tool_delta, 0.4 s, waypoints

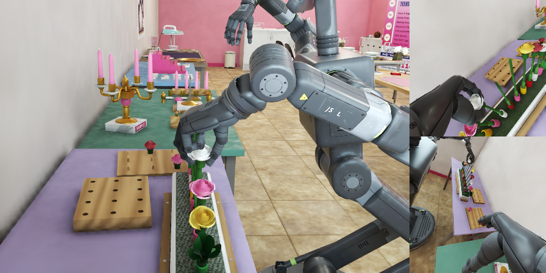R 147 104 1583, 0 100 0, -53 0 -85, 96, tips 15 -12 123, 21 106 124, 4 106 125, -13 107 122, -28 104 102. L -2 260 721, -6 97 24, 96 12 -26, 16, tips 15 -28 124, 24 -60 126, 6 -59 126, -10 -43 58, -22 -41 52. Base. Camera 501, 1 29 96, 100 -3 0

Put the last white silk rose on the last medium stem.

R500500500500500500500 L500500507500499500485t501493499i499504498m500503499r500500500l500500500 B500500500
